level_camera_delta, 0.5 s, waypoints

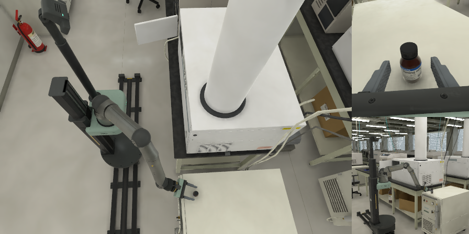R 143 1419 150, 90 36 -24, -26 0 -97, 66. Base. Camera 2174, 2 90 44, 100 -2 0

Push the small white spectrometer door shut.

R431455569503513510483 B500500500
